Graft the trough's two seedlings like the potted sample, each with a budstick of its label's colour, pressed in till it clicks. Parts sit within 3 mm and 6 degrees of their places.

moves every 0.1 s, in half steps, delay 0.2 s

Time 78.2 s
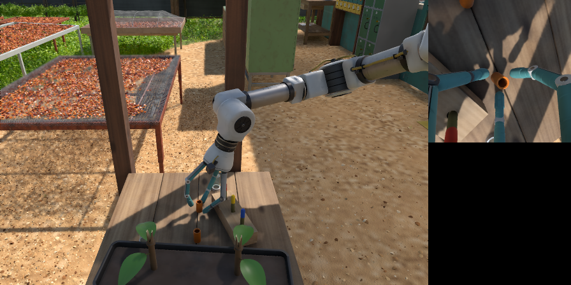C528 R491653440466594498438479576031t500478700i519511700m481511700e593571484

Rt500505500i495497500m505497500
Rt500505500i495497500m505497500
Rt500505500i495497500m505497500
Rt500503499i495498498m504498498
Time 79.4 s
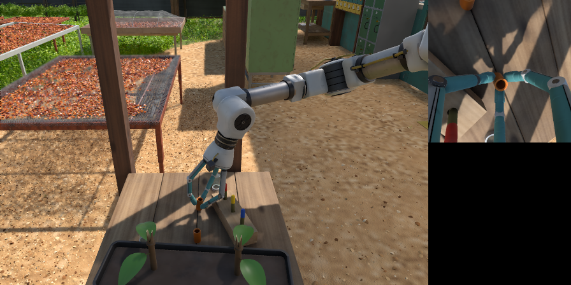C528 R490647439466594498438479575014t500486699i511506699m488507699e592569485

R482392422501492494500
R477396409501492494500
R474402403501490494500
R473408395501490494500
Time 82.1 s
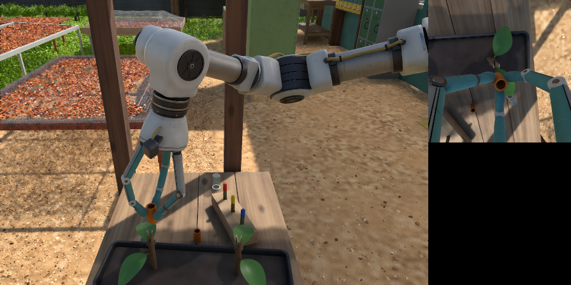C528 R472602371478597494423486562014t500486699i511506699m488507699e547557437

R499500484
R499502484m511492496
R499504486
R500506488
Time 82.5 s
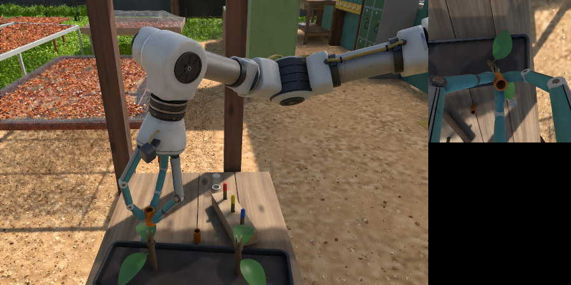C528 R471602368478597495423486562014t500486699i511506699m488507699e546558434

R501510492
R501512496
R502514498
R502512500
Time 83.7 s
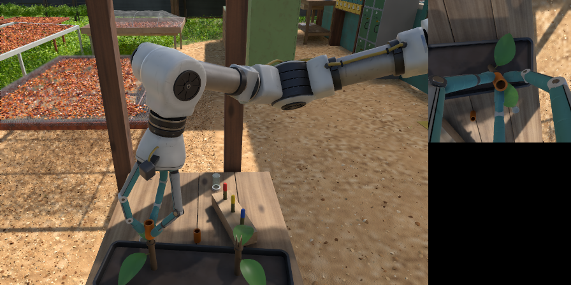C528 R471608367478597495423486562014t500486699i511506699m488506699e547560433

R504514499
R504510497
R502506498
hold
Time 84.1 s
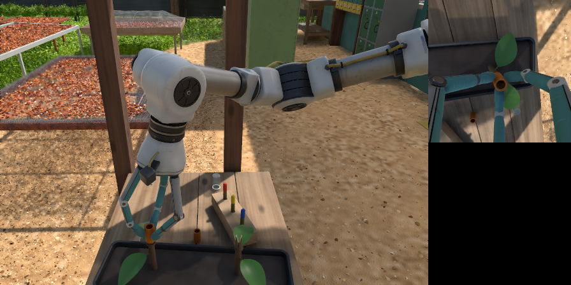C528 R471611367478597495423486562014t500486699i511506699m488506699e547561433

hold
hold
Rt500506498i492496497m510495496
Rt500502499i497498499m504498499
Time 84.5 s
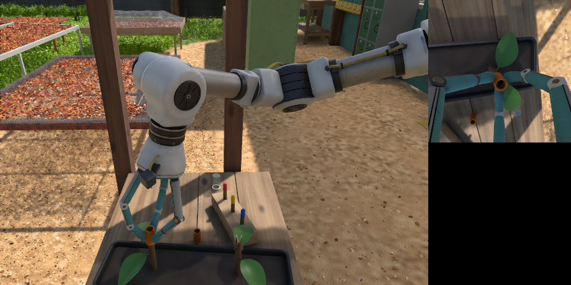C528 R471612367478597495423486562014t500486699i511506699m488506699e547562433

Rt500499500i501500500m499500500
Rt500499500i501501500m499500500
Rt500499500i501501500m498501500
R502494498t500498500i502501500m498501500
R502480498t500495500i505503500m495503500
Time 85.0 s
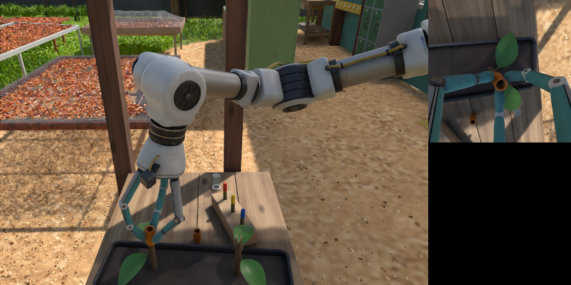C528 R471612367478597495423486562018t500484699i513507699m487507700e547562433

R504464499t500492500i508504500m493504500
R507446507m494504500
R514438522500502502500i504502500
R530450552501506504500e513496548
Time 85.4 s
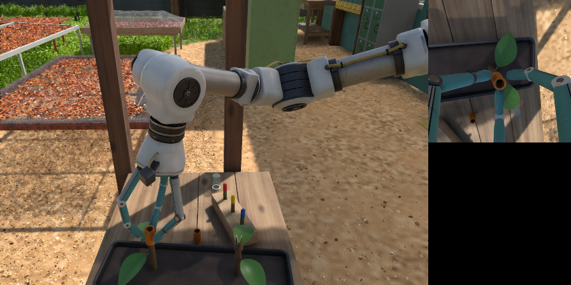C528 R471609367478597495423486562031t500477699i519511699m481511700e547560434

R545468579501510504500e532512578
R555500602501512504500
R559522611499514506500
R558548609499514506500
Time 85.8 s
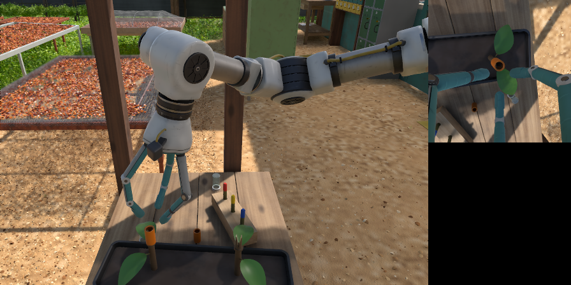C528 R475602375476597495425484564036t500476699i521512699m479512700e550560444

R555564604499516506500
R552580594499516506500
R547592583501516506500e583538577
R541606570501514506500e578540561
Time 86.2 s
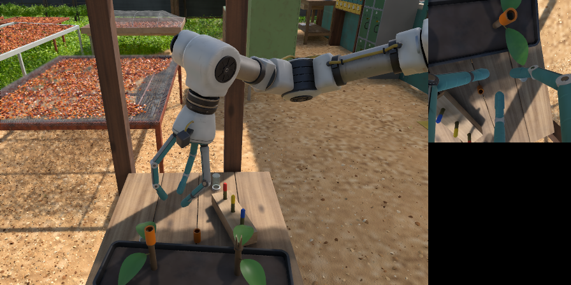C528 R483609393472596497431482570036t500476699i521512699m479512700e563565461

R535614557499514506500e574540548
R526618544499514504500e563538533
R520614531499512504500
R511596518501510504500
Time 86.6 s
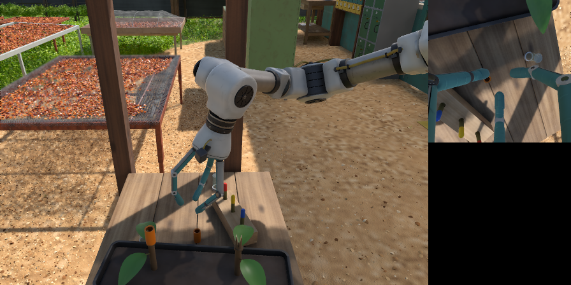C528 R489626405469595499438480576036t500476699i521512699m479512700e574572469

R507572507
R504542501500504502500
hold
hold
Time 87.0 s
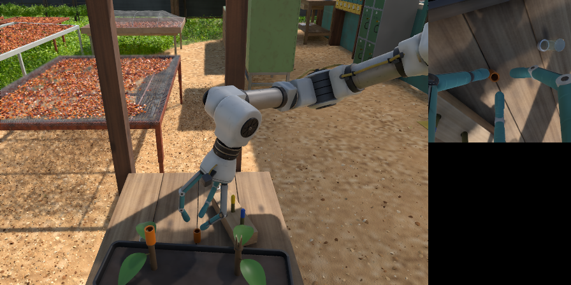C528 R491642408467594501442479579036t500476699i521512699m479512700e579576470

hold
hold
R501508504500500502500
R499520508
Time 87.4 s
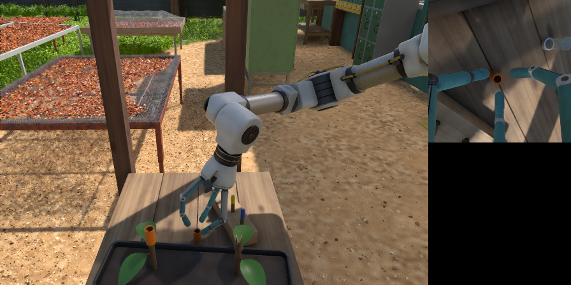C528 R491643408467594501443479579036t500476699i521512699m479512700e579576470

R500534510
R501540506
R502540502
R502536500
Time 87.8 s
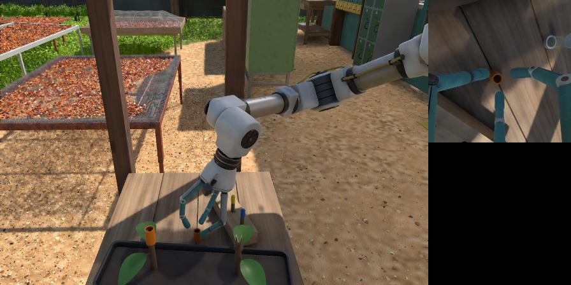C528 R491648410466594501443479579036t500476699i521512699m479512700e580577470

R502524498
hold
hold
hold
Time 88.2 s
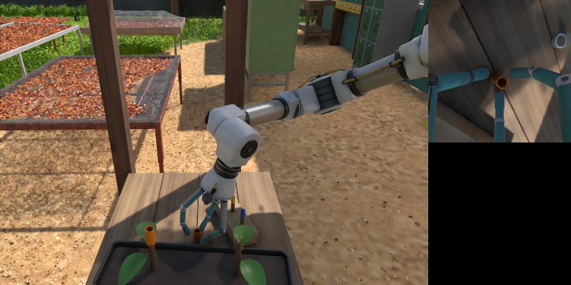C528 R491653410466594501443479579036t500476699i521512699m479512700e581579470

hold
Rt500504500i496498500m505497500
hold
Ri496498500
Rt500504501i496498500m505497500
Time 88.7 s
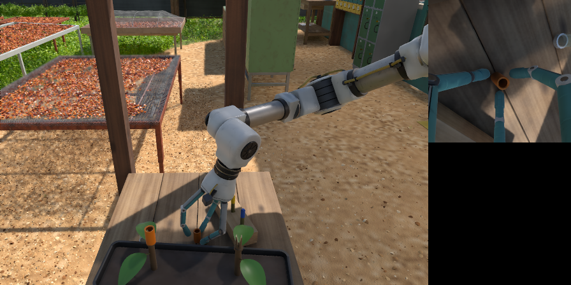C528 R491653410466594501443479579029t500479699i519511699m482510700e581579470

Ri496498500
Rt500504500i496498500m505497500
Rt500506500i496498500m505497500
Rt500506500i496498500m505497500
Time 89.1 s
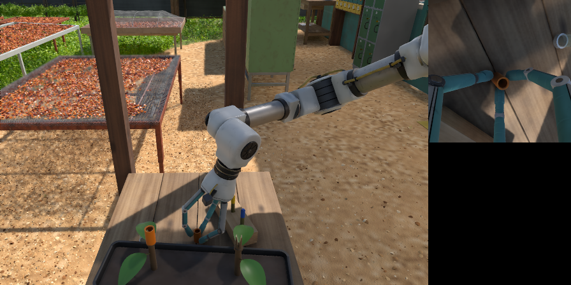C528 R491653410466594501443479579019t500483700i514508699m487507700e581579470

Rt500502499i498499499m503498499
Rt500505497i492495497m508495496
Rt500508496i488492495m512492494
Ri489493496m511493495
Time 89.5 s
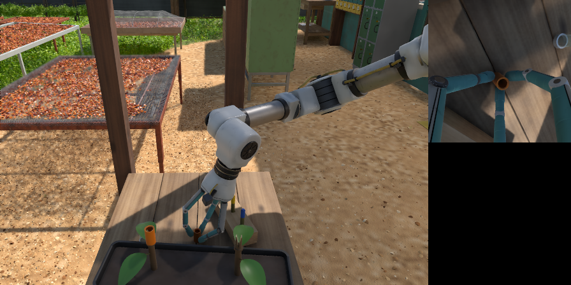C528 R491653410466594501443479579015t500485699i513508699m489506699e581579470

R502486500m510494496
R502466500500498500500
R501436496500496498500
R504404491500490498500
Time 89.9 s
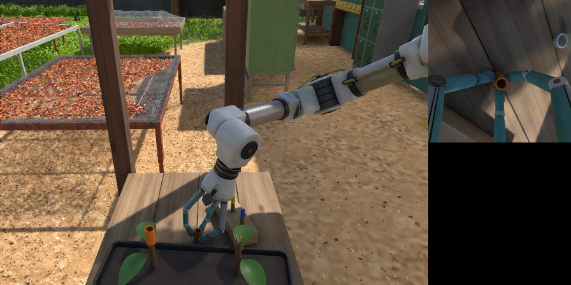C528 R491652410466594500443479579014t500485699i512507699m490506699e581578470

R509378480501486496500e480464512
R517364471501482494500e473462507
R526360455501480494500e465464496
R534362441501478492500
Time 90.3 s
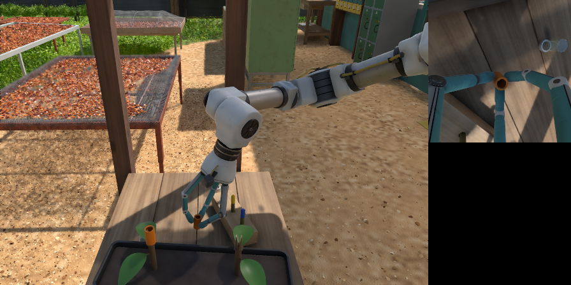C528 R492635408468595498437480575014t500485699i512507699m490506699e578573472

R542370427503476491500
R548380414503476491500
R552394403503476491500
R556406394501478494500e440470450
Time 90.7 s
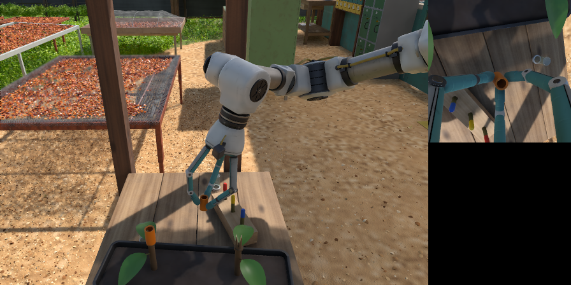C528 R497614397472596495428482567014t500485699i512507699m490506699e570567468

R561422387501478494500e437452453
R564440383501480494500e435434455
R558466396501482494500i490492496e447440463
R546496418501486494500e464466468
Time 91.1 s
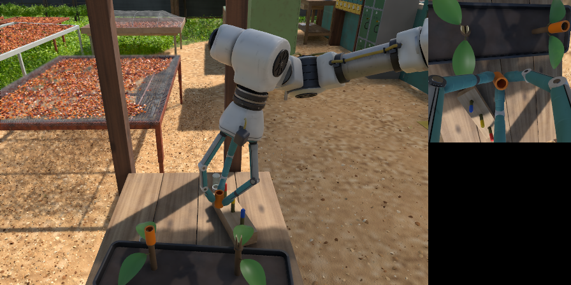C528 R507601380476597493420484557014t500485699i512507699m490506699e560561460

R531512448
hold
R508506488
hold
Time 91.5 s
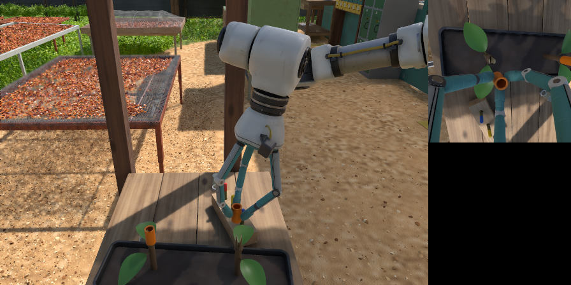C528 R512601369479597492416486552014t500485699i512507699m490506699e555557455

hold
Ri490493496m509493497
hold
hold
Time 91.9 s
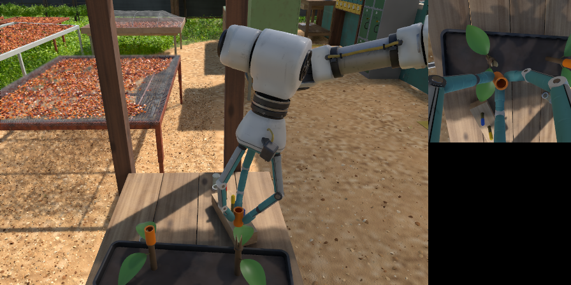C528 R513602369479597492416486552014t500485699i512507699m490506699e555557455

R503498495
R503498491
R504498487
R503500483498500502500
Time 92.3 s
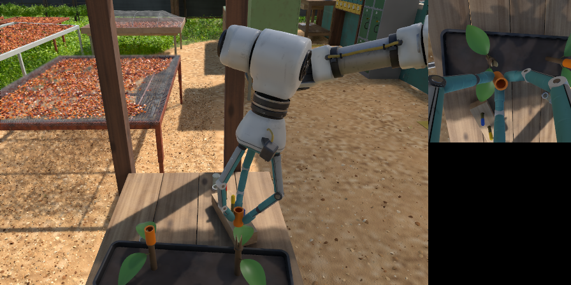C528 R513602368479597492416486552014t500485699i512507699m490506700e555557455

R503500483
R503502483
R503504483
R503506485498500502500
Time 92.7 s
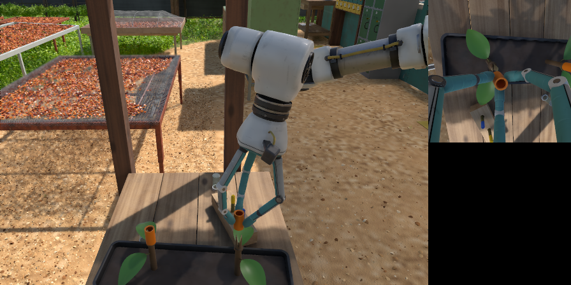C528 R513602366478597491416486552014t500485699i512507699m490506700e554557454

R504508487
R503510493
R503512495
R502514498
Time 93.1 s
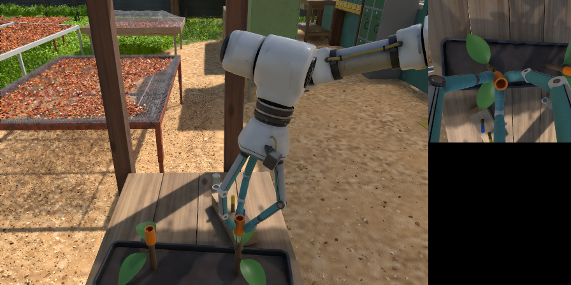C528 R513604364477597490416486552014t500485699i512507699m490506700e554558453

R502514498
R502514500
R504514497
R504514497
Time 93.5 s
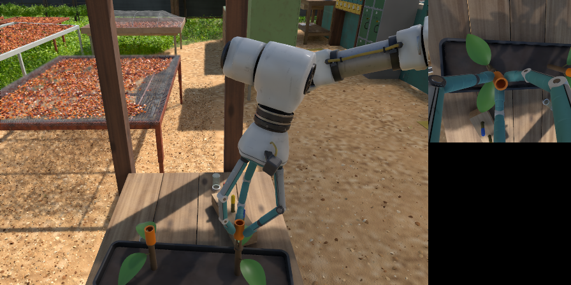C528 R513606364477597490416486552014t500485699i512507699m490506700e555559453

R502512498
R502512498
R502512500
R502514500
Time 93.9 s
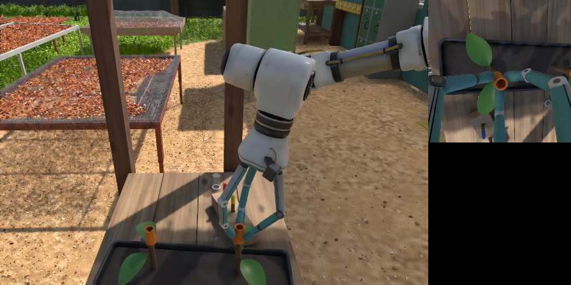C528 R513609364477597490416486552014t500485699i512507699m490506700e555560453

R502514498
R502514498t500508498i491492496m509493495
R504510497
hold
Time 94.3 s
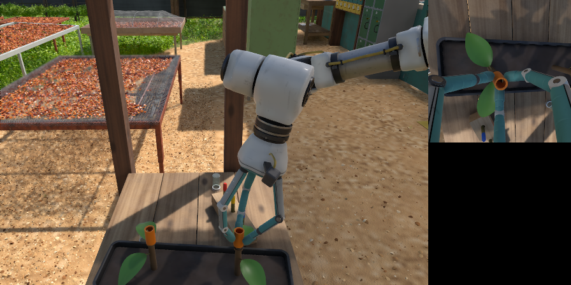C528 R513611364477597490416486552014t500485699i512507699m490506699e556561454

hold
hold
hold
R502498498
Rt500504499i495497499m504497499
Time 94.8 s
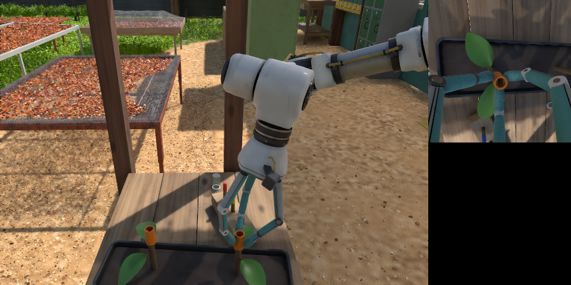C528 R513612364477597490416486552014t500484699i513506699m490505698e556562454

Rt500499500i500500501m501500500
Ri501500500m499500500
Rt500498500i501500500m499501500
Rt500498500i502501499m498501500
Rt500498500i502501500m498501500
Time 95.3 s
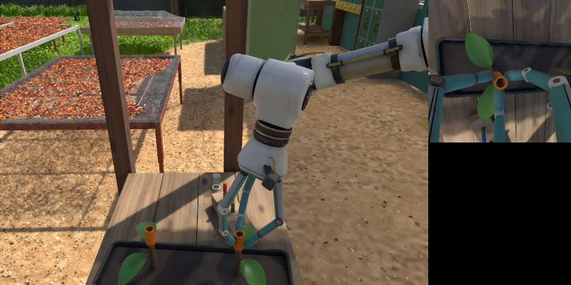C528 R513612364477597490416486552018t500482700i514507699m489506699e556562454

R502488498t500498500i503502500m496502500
R502470498i502502500m495503500
R502452510i502502500
R501444528502504498500
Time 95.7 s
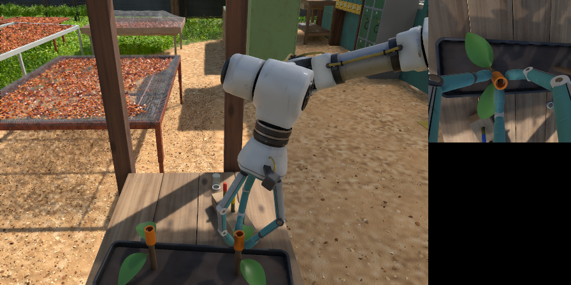C528 R513612364477597490416486552024t500480700i516508699m486508699e556561454

R497452564501510494500m499501500
R493472599503516491500
R491496628502520489500i500501500
R491514640502522487500
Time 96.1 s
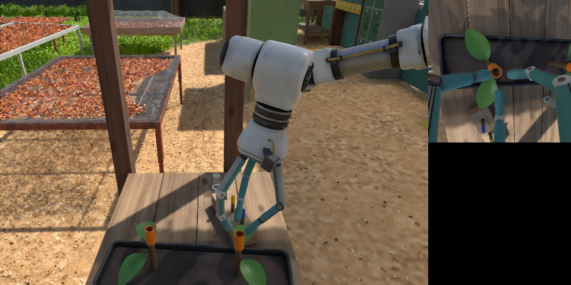C528 R513604370479597491417487555028t500480700i518510699m482510699e557557459

R489526644503524485500
R489532644503526485500
R489538642503526485500
R489542640504526487500
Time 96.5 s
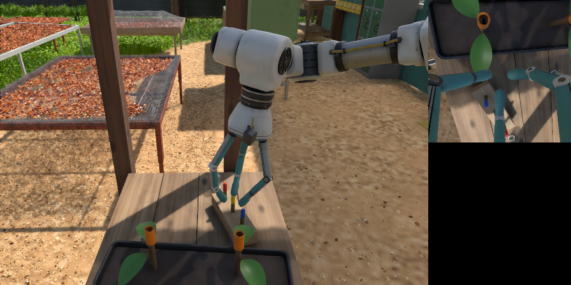C528 R511606392485599494424492564028t500480700i518510699m482510699e567555473

R489548640504526487500
R488552638504526487500
R490558634504524487500
R491562628504522489500
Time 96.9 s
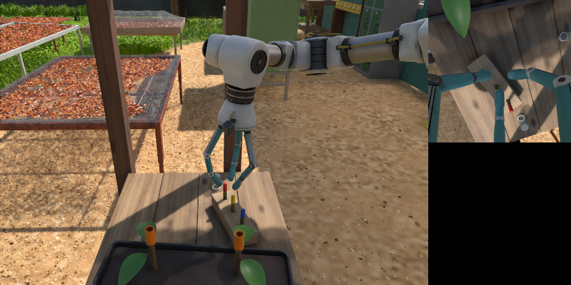C528 R509614416492600498434496575028t500480700i518510699m482510699e577553482

R491562609503520491500
R494556580503514493500
R496542547501510496500
R500524522
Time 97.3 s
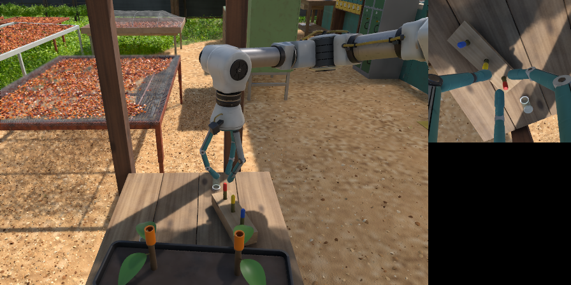C528 R508625437499600499444500583028t500480700i518510699m482510699e583553487

hold
hold
hold
R502498498
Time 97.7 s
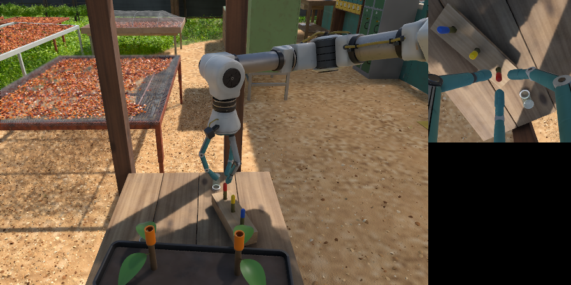C528 R508628440500600500445500584028t500480700i518510699m482510699e584553487

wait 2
R507508503
R512520508
R512534510
R509540506
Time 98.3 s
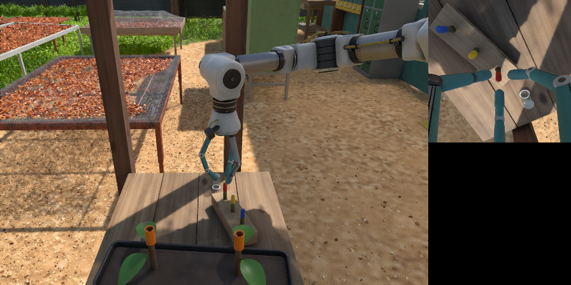C528 R508630441500600500446500584028t500480700i518510699m482510699e584553487

R506542501
R504538499
R502526498
hold
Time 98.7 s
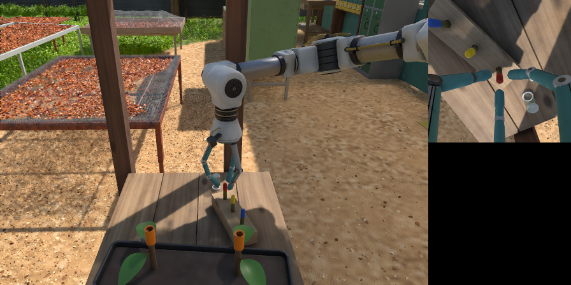C528 R509637442500600500446500584028t500480700i518510699m482510699e586555487

hold
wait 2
Rt500503500i498499500m502499500
Rt500505500i493496500m507496500
Rt500505500i492495500m508495500
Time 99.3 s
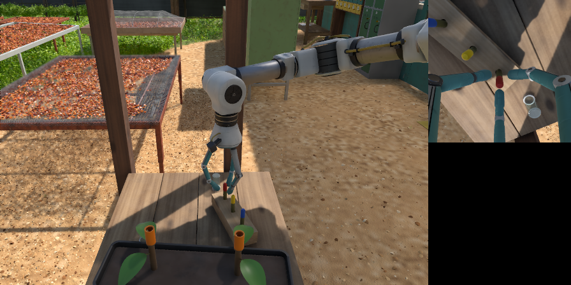C528 R509639442500600500445500584028t500480700i518510699m482510699e586556487

Rt500505500i496498500m504498500
Rt500505500i497498500m503498500
Rt500503499i497498499m503498499
Rt500508497i488493496m512493496
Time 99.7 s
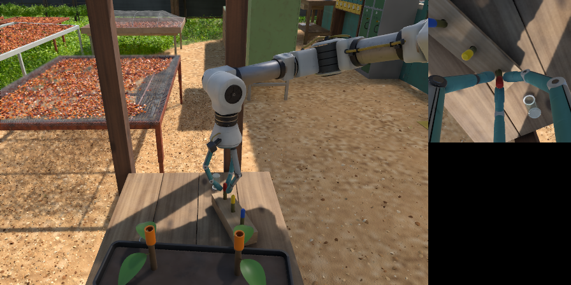C528 R509639442500600500445500584013t500486700i511506699m489506699e586556487

Rt500503499i497498499m503499499
Rt500509497i490494496m510495496
Rt500516495i482490492m518490492
R504494499t500518493i478487489m522487489
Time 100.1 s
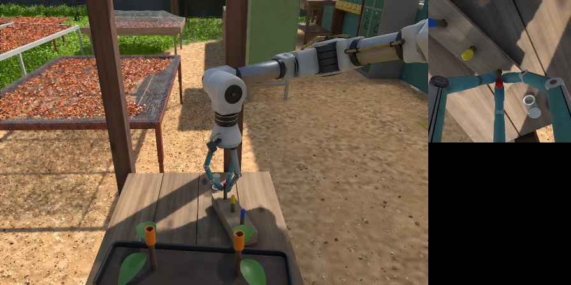C528 R509639442500600500445500584008t500489699i509505699m491505699e586556487

R504484499m521487490
R502468498t500514494i481488491m519488491
R502452498t500514495m518488492
R502444498
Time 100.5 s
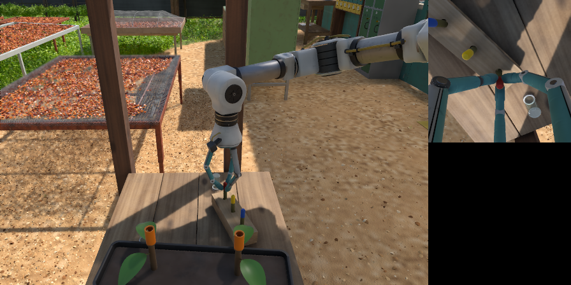C528 R509638442500600500446500584005t500491698i508505698m492505698e586555487

R502444498m519488491
R502450498
R502464498
R504480497
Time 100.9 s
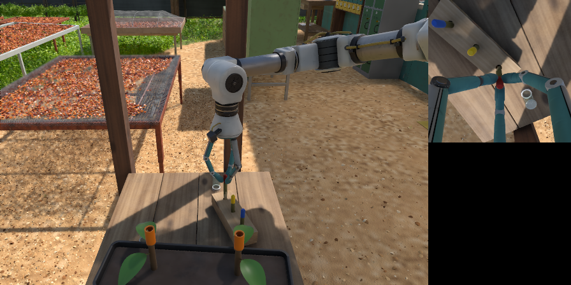C528 R509630442500600500446500584006t500491698i508505699m492505698e585553488

hold
Rt500514495i482488491m518488491
hold
hold
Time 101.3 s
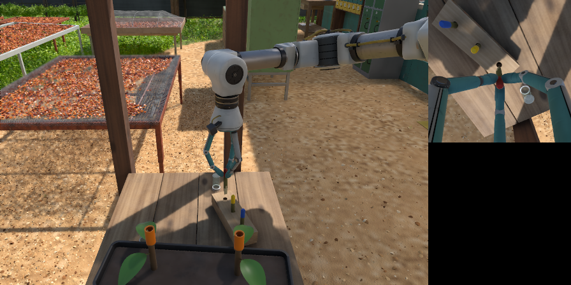C528 R509627442500600500445500584006t500491698i508505698m492505698e585552488

R499480492500496500500t500518493i477486488m523486488
R493460485500490500500t500519493i475485488m524485488
R481438461500480502500t500519492i475485487
R470424436502472502500
R458418414502462502500
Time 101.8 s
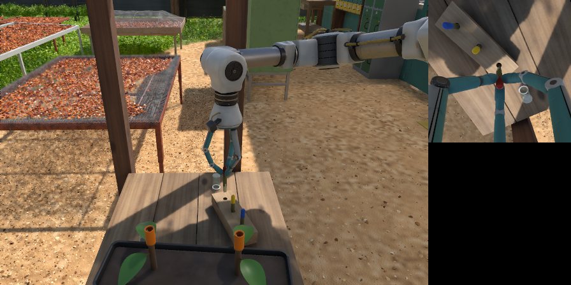C528 R508622440500600500442500581005t500491698i507505698m492505698e584551487

R452420401502458502500
R446424394500454502500
R446428392500452502500
R446432392500452502500
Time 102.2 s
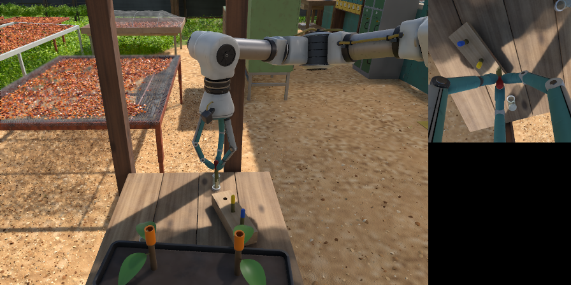C528 R499609424499600500424499564005t500491698i507505698m492505698e571550479

R446436392502452502500
R448438392502452502500e424464416
R446440390500452502500e430458415
R446444390501450504500
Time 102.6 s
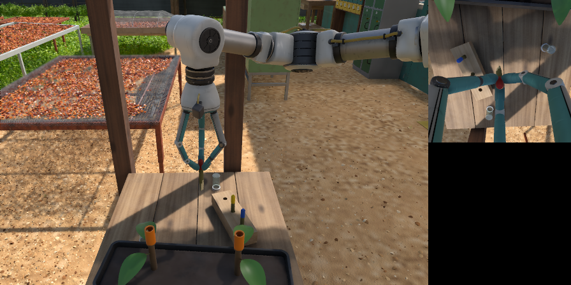C528 R491600409498600500411498545005t500491698i507505698m492505698e558547465

R443446388501452504500
R443448384501452504500
R442452380500452502500
R442458380500454502500t500518493i476484487m524484487
